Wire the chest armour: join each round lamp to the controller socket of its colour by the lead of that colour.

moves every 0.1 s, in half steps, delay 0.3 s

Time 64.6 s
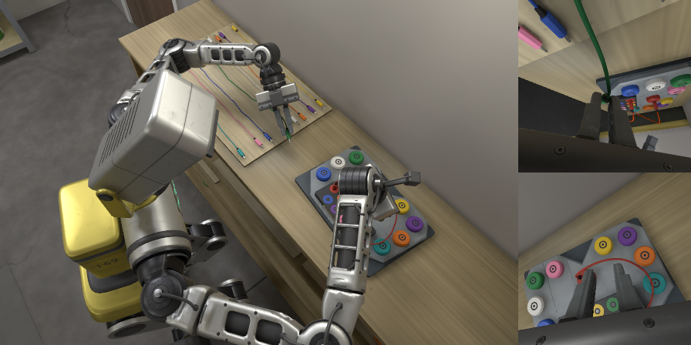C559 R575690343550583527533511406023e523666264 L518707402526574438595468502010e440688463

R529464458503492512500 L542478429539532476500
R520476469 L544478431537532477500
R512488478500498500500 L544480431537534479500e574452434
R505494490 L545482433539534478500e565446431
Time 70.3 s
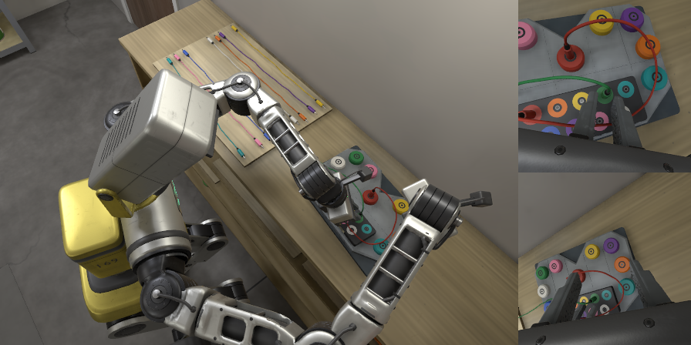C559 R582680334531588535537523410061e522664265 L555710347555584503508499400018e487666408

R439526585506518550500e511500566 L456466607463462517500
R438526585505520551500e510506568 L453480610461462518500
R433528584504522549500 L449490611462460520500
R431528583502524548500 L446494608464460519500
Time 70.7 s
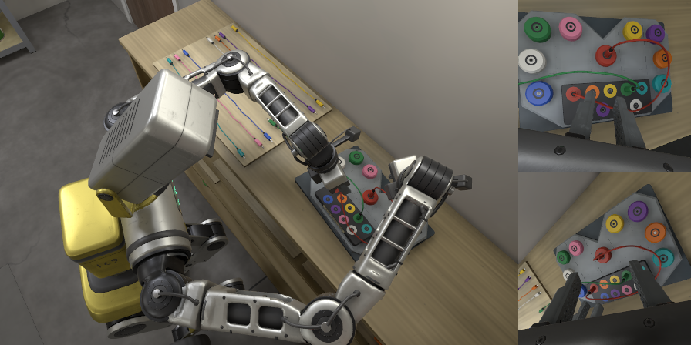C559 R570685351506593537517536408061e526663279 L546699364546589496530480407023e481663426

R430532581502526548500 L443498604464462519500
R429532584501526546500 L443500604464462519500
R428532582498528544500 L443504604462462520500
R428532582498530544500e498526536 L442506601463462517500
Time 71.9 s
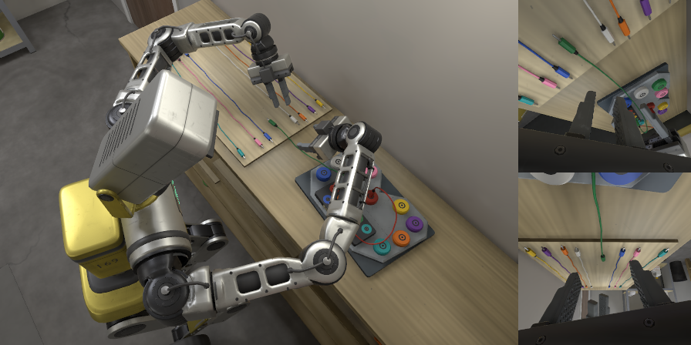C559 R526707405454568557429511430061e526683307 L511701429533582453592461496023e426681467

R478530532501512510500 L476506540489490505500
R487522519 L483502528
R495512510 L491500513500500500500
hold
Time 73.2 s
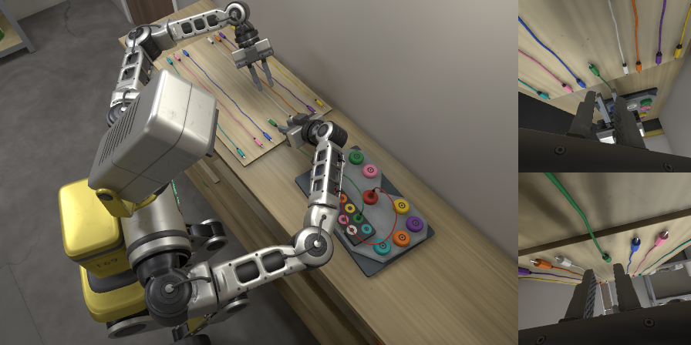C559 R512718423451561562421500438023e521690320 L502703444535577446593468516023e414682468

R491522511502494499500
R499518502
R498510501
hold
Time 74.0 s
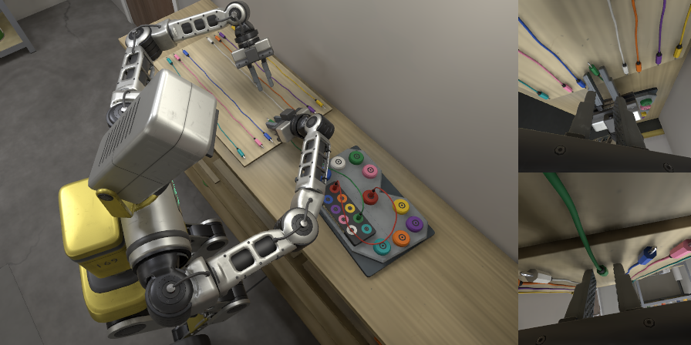C559 R506725430446561558426500432023e516694328 L502703444535577446593468516023e414682468

hold
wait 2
R501482498499500498500 L505498503
R507464494498498494500 L512496505
R516452485495494483500 L517492508500498500500
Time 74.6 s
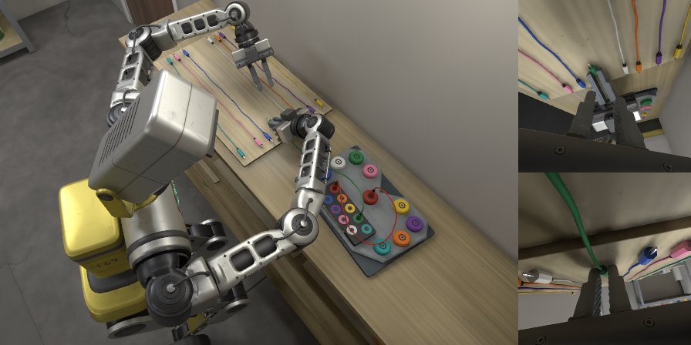C559 R506725430446561558427500432010e516694328 L502703444535577446593468516023e414682468

R524448476493488471500 L521488508499496502500
R536448466491484461500 L528492502495492504500
R546454459488482453500e505422490 L535500492493488504500
R553460455487480450500 L533508486491486505500
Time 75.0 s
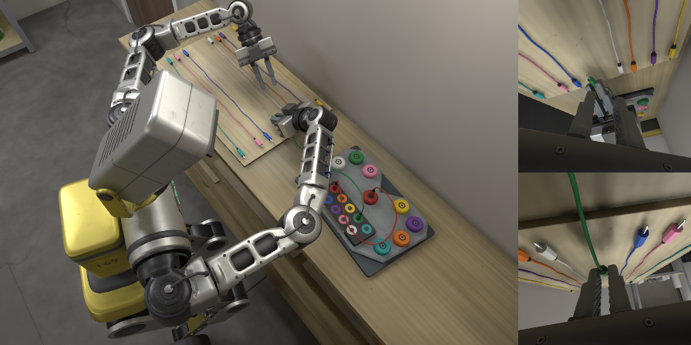C559 R509716427452569554430507429010e518685327 L505701445535577447593469517023e418682468

R555464454485478450500 L530510481491486505500
R558470458485478450500 L525514480489484505500
R563472460485478450500 L523514481490484507500
R564474462483478451500 L522512483490484507500
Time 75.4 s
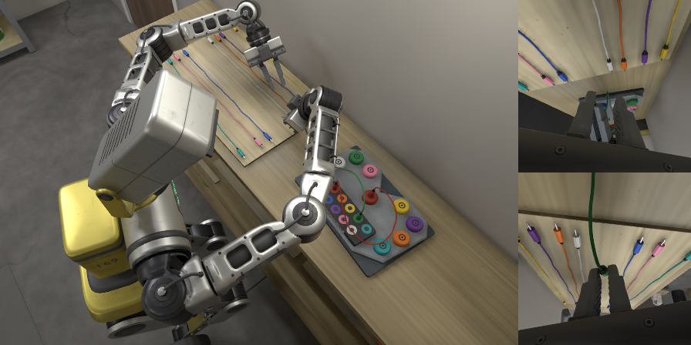C559 R520707418473587541447522418010e518670325 L512702443538575445592474528023e423682468

R566478462482476453500 L522512483490486507500
R566480464482474453500 L520512482490486507500
R569482465484474453500 L518512482490486507500
R567484466484474453500 L516512485490486507500
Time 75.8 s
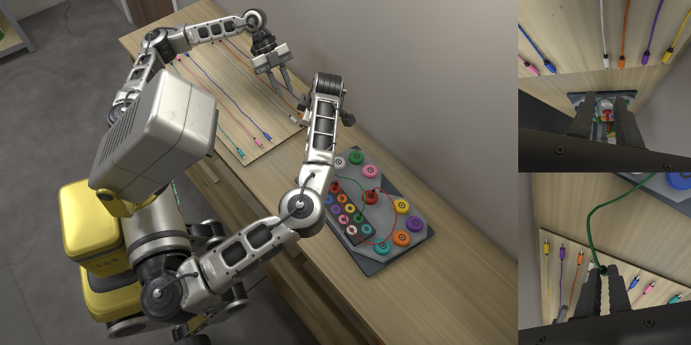C559 R534701409501596528471527408010e517661325 L517705439540572444590481540023e425684467

R569488467483472455500e499474484 L514514485490486507500
R569492467483470455500 L513516488490486507500
R569498465483470457500 L511518488490486507500
R561512467486472460500 L509522489492486507500
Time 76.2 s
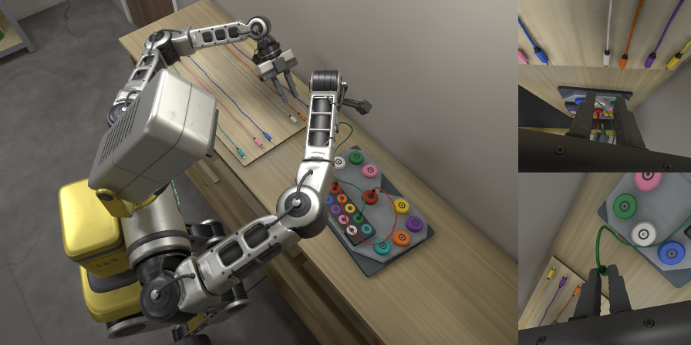C559 R548698402529594519499520402010e516656321 L521708435542570443586490551023e427685467

R553526474487474464500 L508526491492488507500e498500501
R536544481490480472500 L505526496495492506500
R519552488494486481500 L504522499497494503500
R509546495497492490500 L501518498
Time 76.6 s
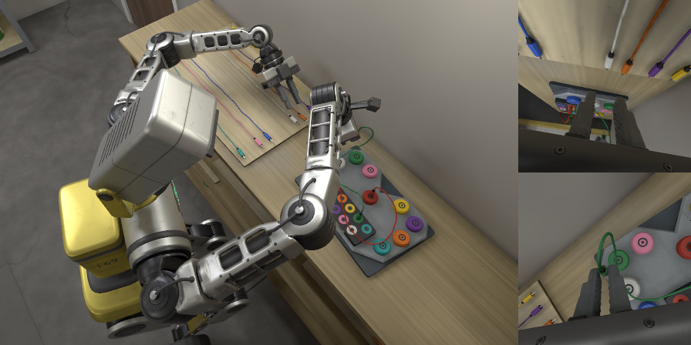C559 R562700395552583518524505403010e519655314 L523712433544569442581498559023e427686467

R504532499499498498500 L500512500
R500518500 L500506500
hold
hold
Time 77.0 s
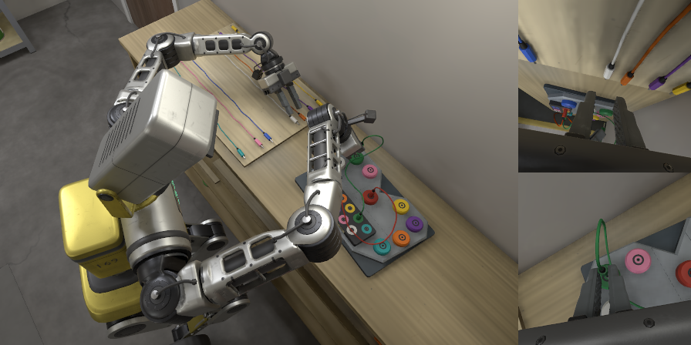C559 R565709393558579519531500405010e521658312 L524716432545568442579500561023e427687467

hold
R498502501
R498506501e497492503
R496510501e497494505
R499510502e501504502
R498510501
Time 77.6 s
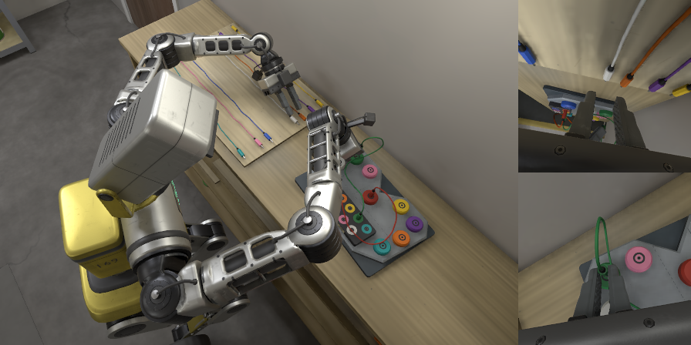C559 R564710393558579519531500405010e521658312 L524717432545568442579500561023e427687467

R500508500
R500506500
hold
R500504500
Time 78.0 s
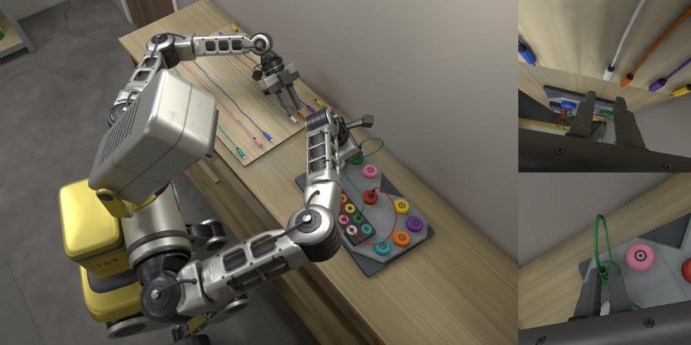C559 R564712394558579519531500405010e521659312 L524717432545568442579500561023e427687467

R500504500
R500506500
R500508500
R500512500
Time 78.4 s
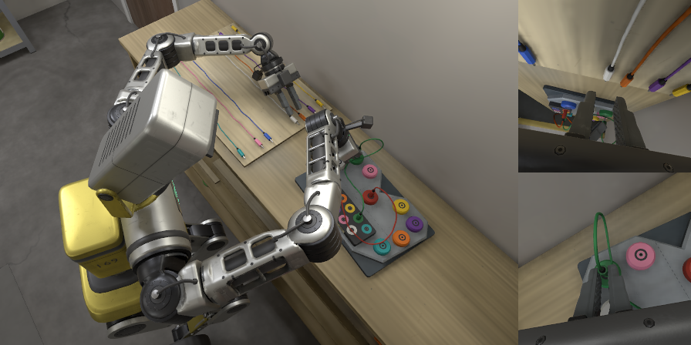C559 R564713394558579519531500405010e522660312 L524716432545568442579500561023e427687467

R500514500
R499516498
R500518500
R500520500
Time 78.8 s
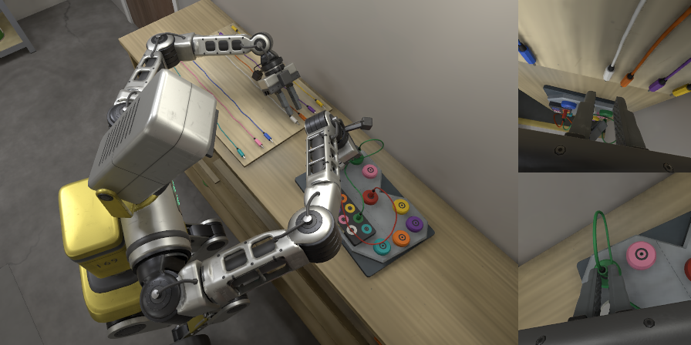C559 R564715394558579519531500405010e522660312 L523716432545568442579500561023e427687467

R500524500
R500528500
R500532500
R499536498
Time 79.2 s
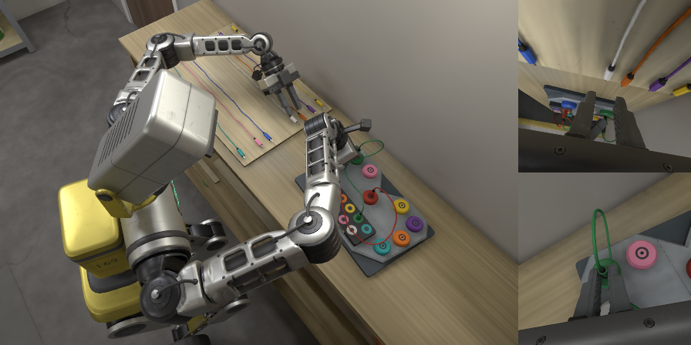C559 R564716394559578520531501405010e522661312 L523716432545568442579500561023e427687467

hold
R498528499
hold
hold
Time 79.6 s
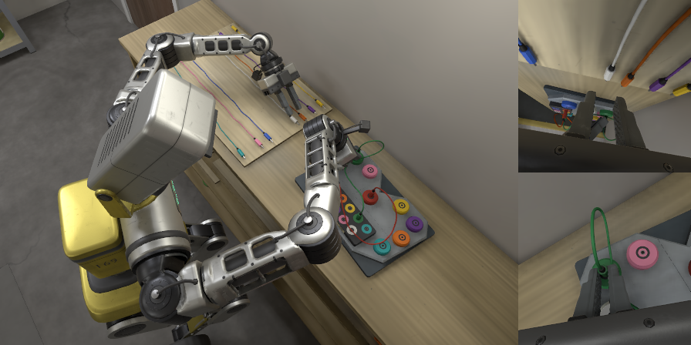C559 R564717394560577520531501405011e522662312 L523716432545568442579500561023e427687467

R498512499
R498500499
R498498499
hold
hold
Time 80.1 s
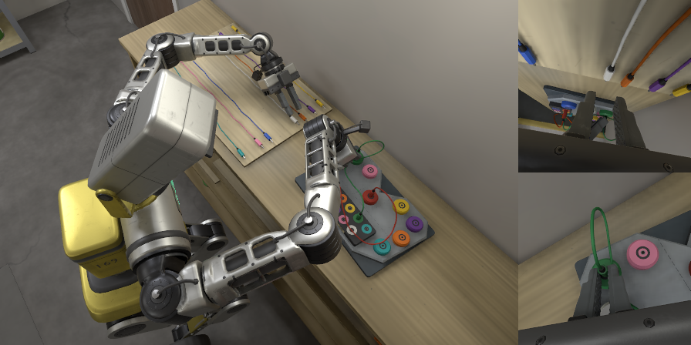C559 R564717394559578520531501405010e522662312 L524717432545568442579500561023e427687467

hold
L498510499
L495522497
L495530497
L496532499
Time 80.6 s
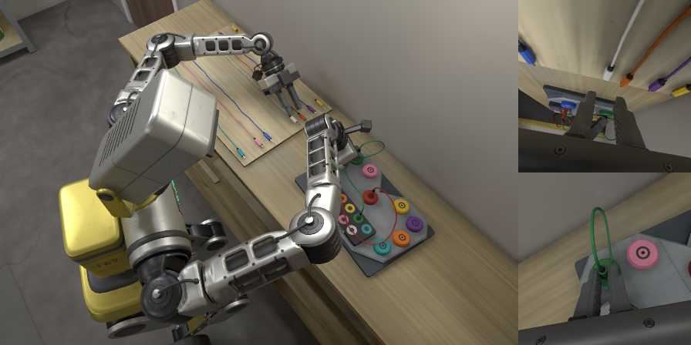C559 R564717394558579519531500405010e522662312 L524717432545568442579500561023e427687467

L498528499500502500500
L499520498
L499512498
L500508500
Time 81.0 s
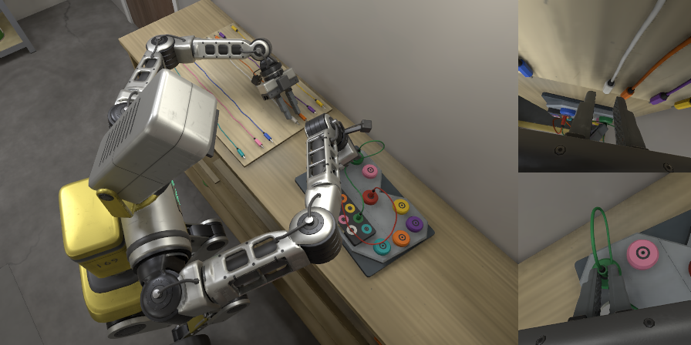C559 R564717394558579519531500405010e522662312 L523723432544569442579500561023e426689467

L501502502
L502500501500500500476
L502500501
L503500503
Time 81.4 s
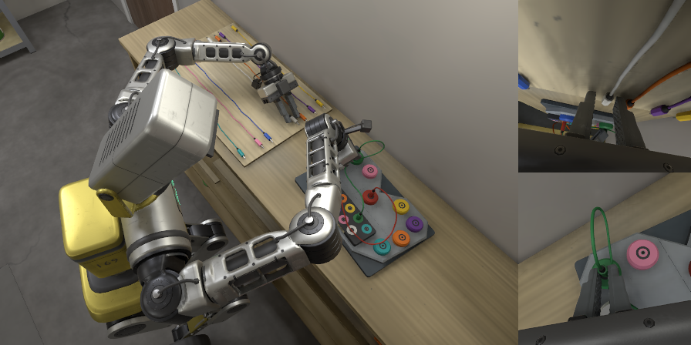C559 R564717394558579519531500405010e522662312 L523725432544568442579500561023e426689467

hold
hold
hold
hold
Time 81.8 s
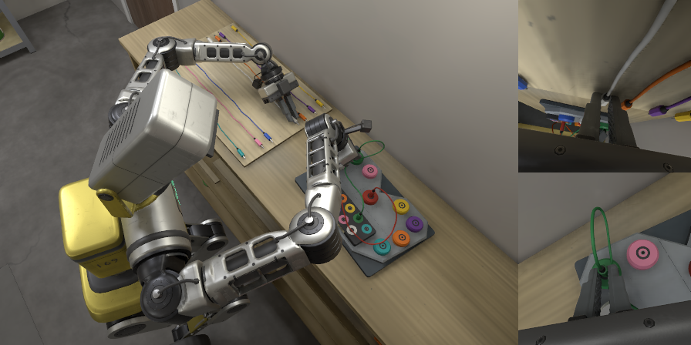C559 R564717394558579519531500405010e522662312 L523725432544568442580500561010e427690467

hold
R500500500500500500500
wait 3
R500500500500500500510
R500500500500500500509
hold
hold
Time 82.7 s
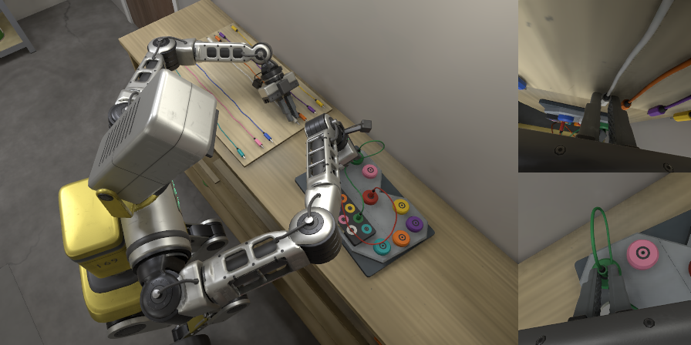C559 R564717394558579519531500405011e522662312 L523725432544568442579500561010e427690467

R495494497 L499494496
R486480494 L497478490501502498500
R480464489501500502500 L495464483507506494500
R478448482501498504500 L494464473516516489500
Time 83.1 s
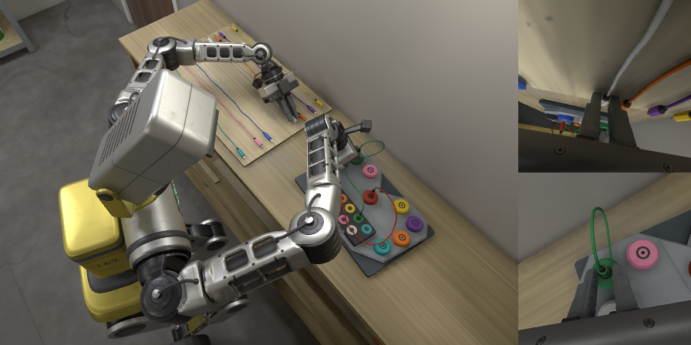C559 R564717394558579519531500405019e522662312 L523725432544568442579500561010e427689467

R488436468502496506500 L493468462523526485500
R514428454507492508500 L492468452530534481500
R537428443510490512504e507480425 L492470446533538478500
R551430439511488516500e504488428 L493472442532540476500
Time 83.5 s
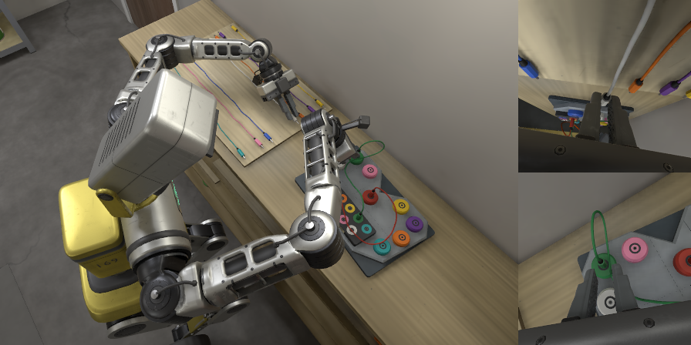C559 R560706390556580521532502405019e522656306 L522718427543571444585488551010e427687467

R555430440511488516500e502496437 L492474438532542476500
R557432439510488514500 L493476435532540476500
R555434438510488512500 L497476432533540478500
R552440443510488512500 L498478430533540478500
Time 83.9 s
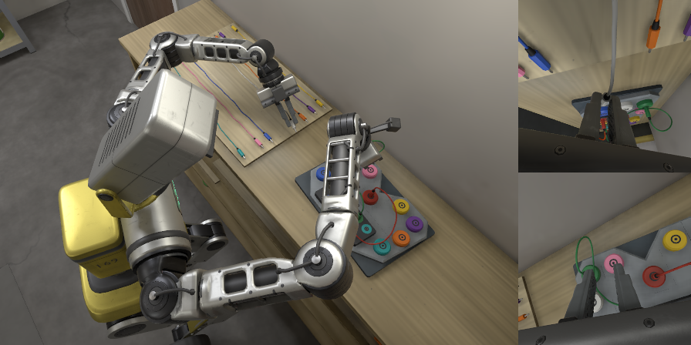C559 R570691377546583531539513409023e523654291 L520712415541577450591464519010e431685466

R547446448507490510500 L499478427532540476500
R537456456505494509500 L501478425532540476500
R529466464504496505500 L504478422532540476500e559472474
R519476473 L508478421532540476500
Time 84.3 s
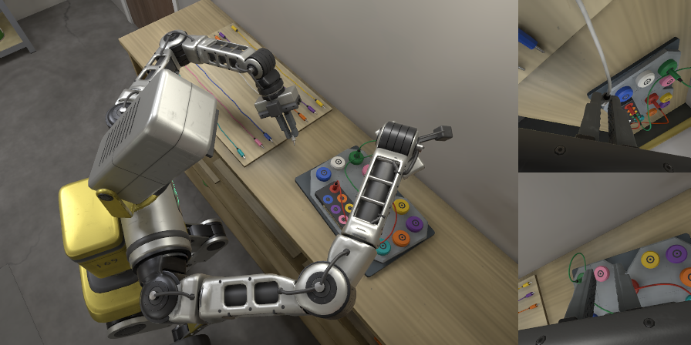C559 R581677365535584541545523414023e523654285 L520707399541581458583448481010e441682463

R511486482 L511476417532540476500
R506494492500500500500 L516476414533540478500
L520478413531542478500
L524478412531542476500
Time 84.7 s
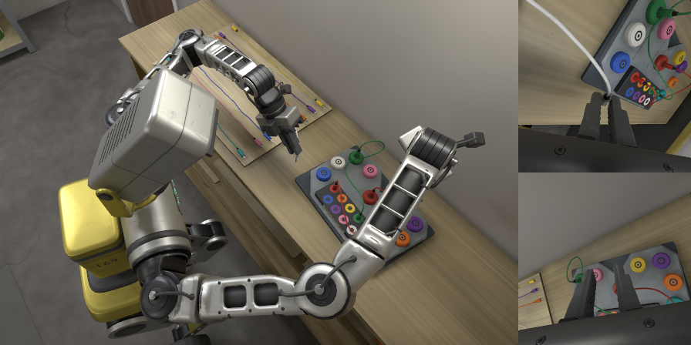C559 R585672358532585543546526415023e523653285 L521702382544583465562444445010e455675457

L528476410530540474500
L534476409530540474500
L541478406530542474500
L548482407532542474500
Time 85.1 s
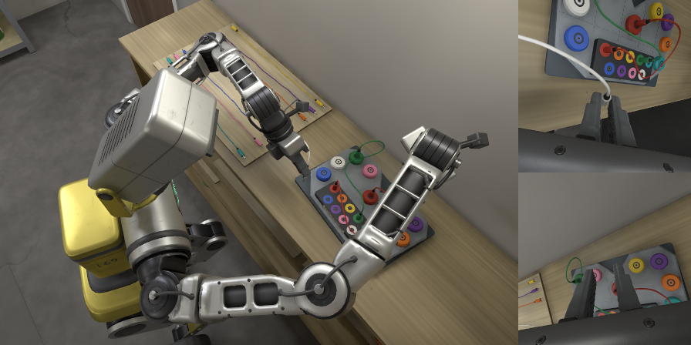C559 R586672358532585543546526415023e523653285 L526697363549582471531453418010e470668443

L557484410532540474500
L572490418530540474500
L578508439528540475500
L573536478526538476500
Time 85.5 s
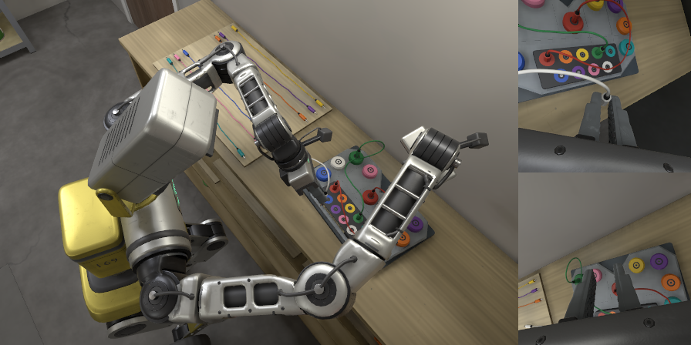C559 R586672358532585543546526415023e523653285 L536693343555579474496472404010e481662424

L559558510523532479500
L537568520516522485500
L517562516510512491500
L505546509
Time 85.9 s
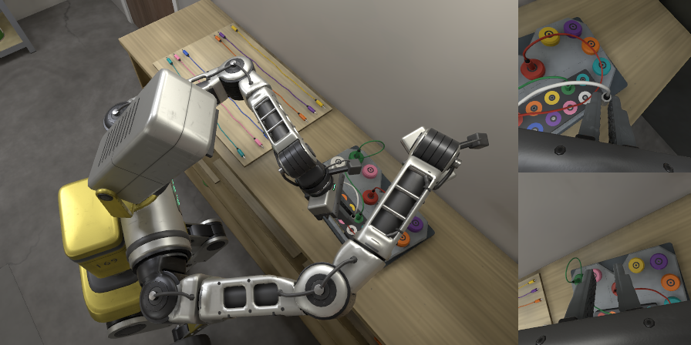C559 R586672358532585543546526415023e523653285 L551699336561575474466495406010e485665415

L501528504
L500512500
L498504501
hold
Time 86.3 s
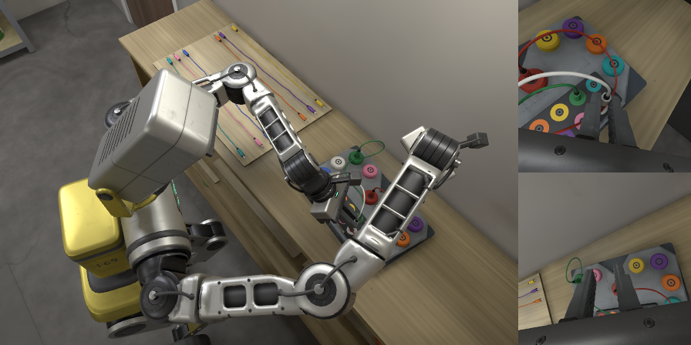C559 R586672358532584543546526415023e523653285 L554709338563573474461500408010e486670417

hold
L504502501496500507500
L507504502491500513500
L507508502490500515500
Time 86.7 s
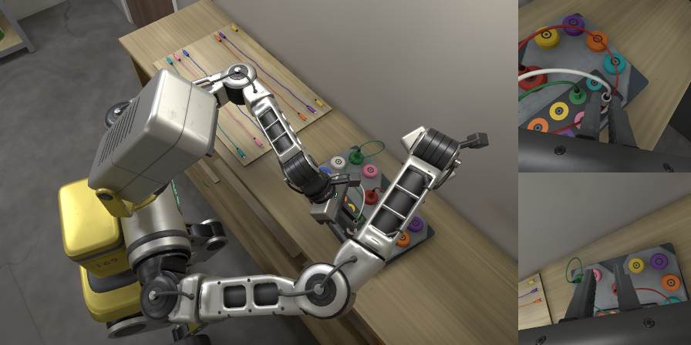C559 R586672358532584543546526415023e523653285 L553710338563573474461500408010e486670417

L503510503492500515500
L501510502495500510500
L500510500
L499510498
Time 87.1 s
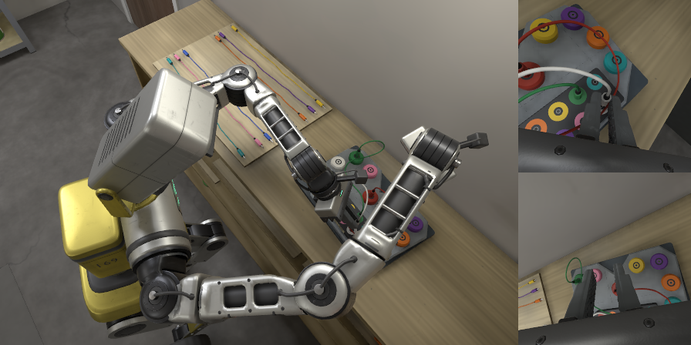C559 R586672358532585543546526415023e523653285 L555712339555578469462490408010e486672417

L499508498
L498506501
L498506501501500498500
L498506499504500493500
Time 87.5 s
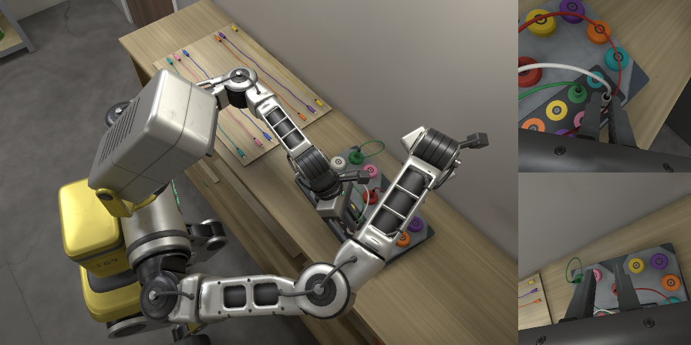C559 R586672358532584543546526415023e523653285 L555714339554578468462489408010e486673417

L497504497507502488500
L497504497508502485500
L498506499509500487500
R500500500 L498512499506500492500
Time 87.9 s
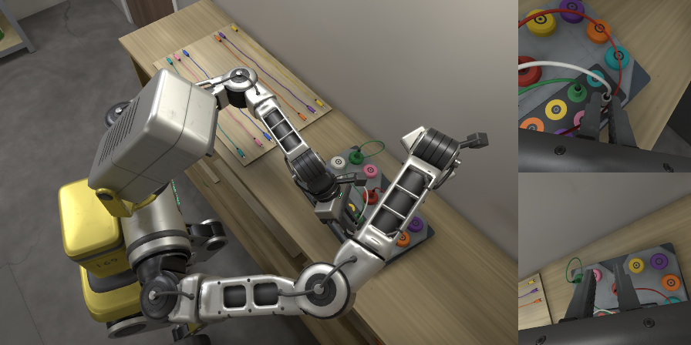C559 R586672358532584543546526415023e523653285 L554714339558576470461494408010e486673417

L498518501
L500522500
L500526500
L500530500
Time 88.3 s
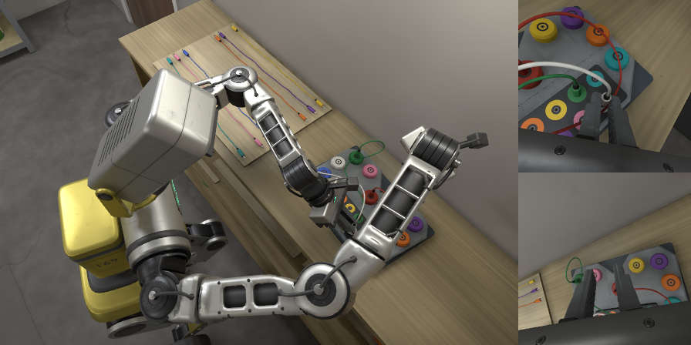C559 R586672358532584543546526415023e523653285 L554715338563572473461500408010e486673417

L500532500
hold
hold
hold
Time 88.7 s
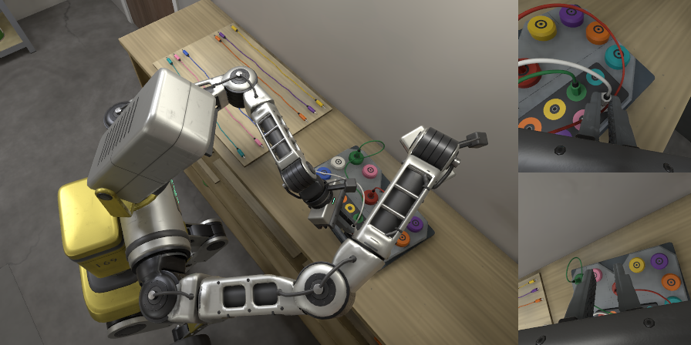C559 R585671358532584543546526415023e523653285 L554717338565571473461500408010e486674418

L500516500
L500502500
L500500500
L500498500
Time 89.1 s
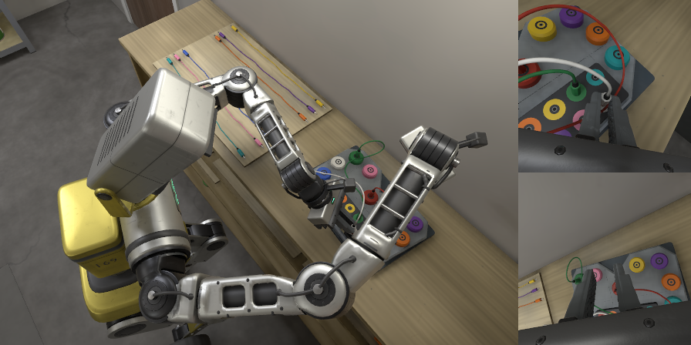C559 R585672358532584543546526415023e523653285 L554717338565571472461500408010e486674418

hold
hold
hold
hold
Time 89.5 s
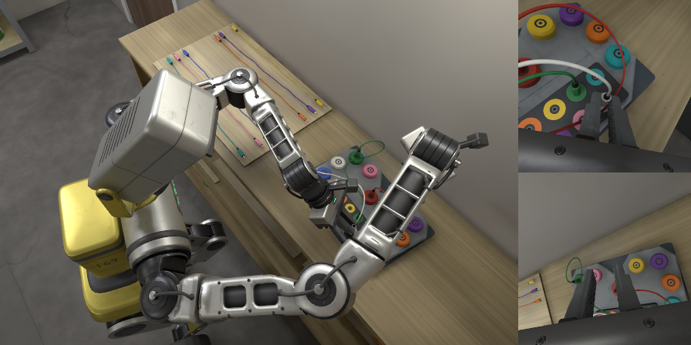C559 R586672358532584543546526415023e523653285 L554717338563573473461500408010e486673417

R500500500500500500538 L498498501500500500510
L498498501500500500509
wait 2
R493506504 L495494504
R481512514501502502500 L484480509
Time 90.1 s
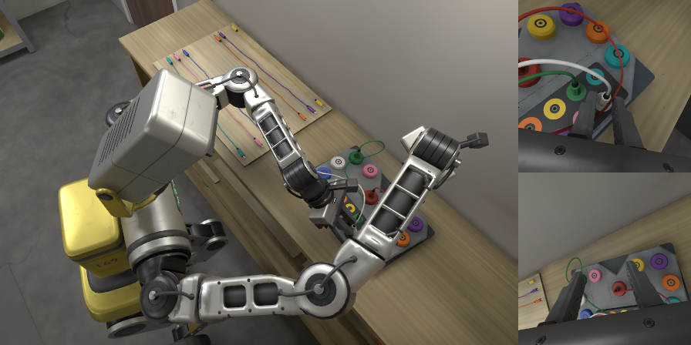C559 R586671358532584543546526415061e523653285 L554716338563573473461500408019e486673417

R473518521503506510500 L473462516499496502500
R467522522504510522500 L466446525493492506500
R461524524505514532500 L462440542484482515500
R460528526506520540500e501504525 L466440568475472522500
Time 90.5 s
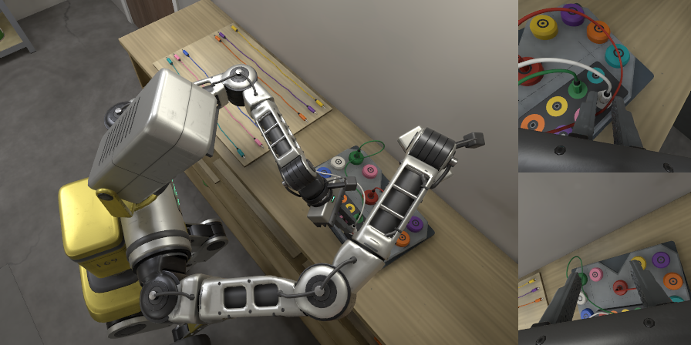C559 R583673360531585543545527415061e523654285 L551713340563573473461500408019e485671420

R457530531507522544500 L470450588469466528504
R455528532507524546500 L471466598467464531500
R453530533505524546500 L469482601467464531500e444504577
R451530533503524545500 L470490603467464529500e442512571
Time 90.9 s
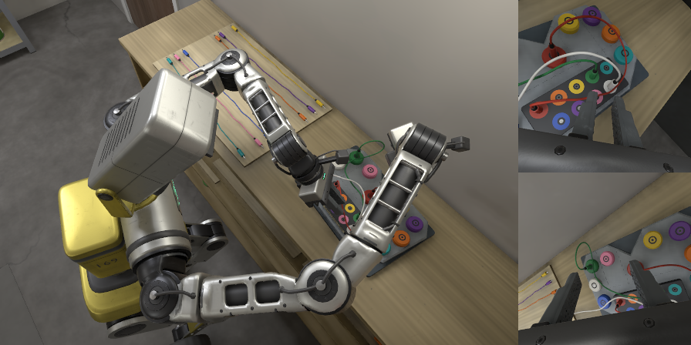C559 R575679365515589544526539412061e524655289 L544701351558577473477483404019e478667432

R448530536502526543500 L469494601467464529500e439522568
R446532537502526543500 L469500599469464528500e438524560
R445532539502528543500 L470502596469464530500e437524554
R443532540502530543500 L470504596467464531500e433518549
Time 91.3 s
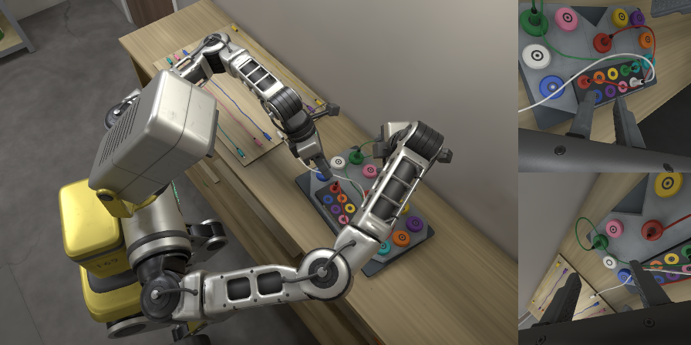C559 R565685373493588546495546411061e525659294 L537696373549581467509458410023e465670448

R440532543502530541500 L470506595467464529500e435520542
R440534543499530540500 L469510593469464528500e432524539
R436536546499532540500 L468512591469464528500e436520531
R434536546501534537500 L470514588469464528500
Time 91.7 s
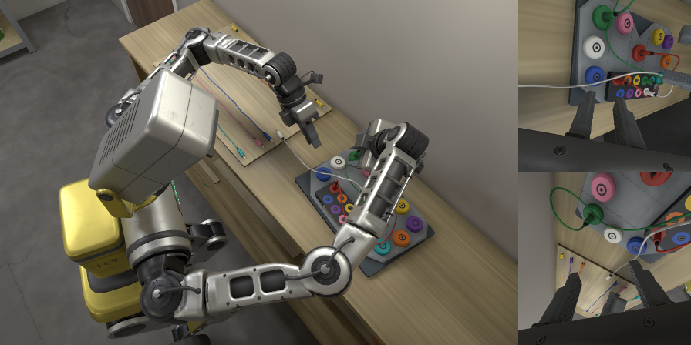C559 R552692381476583551462540417061e527665295 L531697394541582459542443429023e451674459

R433538549501536537500 L469514586467466529500
R432542551501538537500e504520499 L469516584467466529500
R434544553500536535500 L467518581469466528500
R439544549501534531500 L470516574472468527500
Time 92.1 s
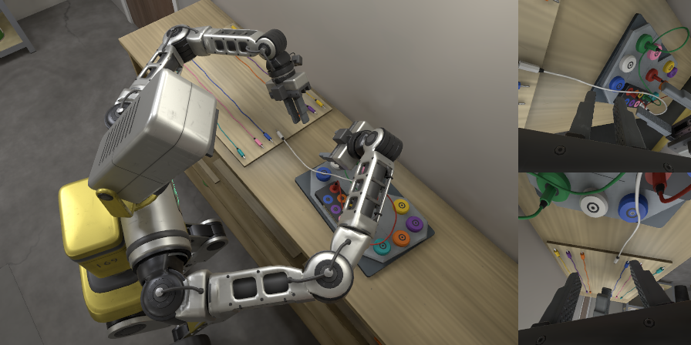C559 R539700391467575558434526430061e528671294 L524700413536579450570442459023e437679465

R449544546502530527500 L473514564476472524500
R460542541502522520500 L477510555480476518500
R472536531501514512500 L480506546487484512500
R483526522 L485504536493494506500
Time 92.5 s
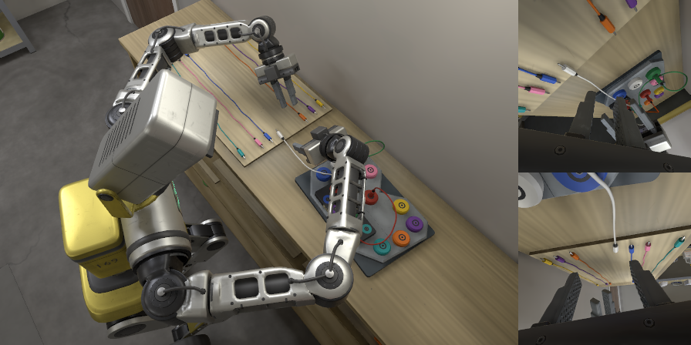C559 R525709402466566567414506450061e528675295 L517703430534573441587452490023e428681467

R493516512 L490502522
R499508504500500500500 L497502509500500500500
R500502500
hold
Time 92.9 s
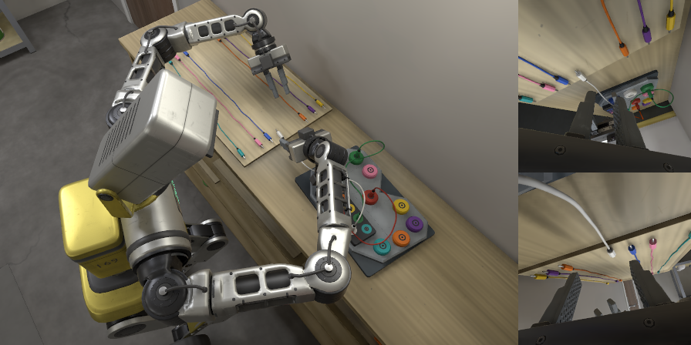C559 R519716409467563571409500458061e528678298 L513704439534571438591459503023e424682467

hold
R492504509500498500462
R483508520500494500500
R476514530500492500500
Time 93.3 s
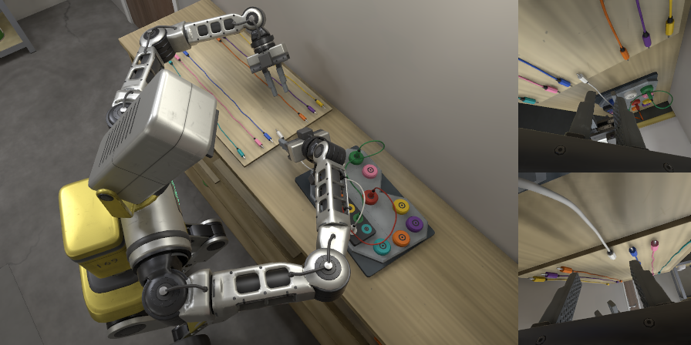C559 R519717409467563571409500458061e528678298 L513704439535571439591458503023e424682468

R474516533500490500500
R474520531500490500500
R477522528500490500500
R484522517500492500500
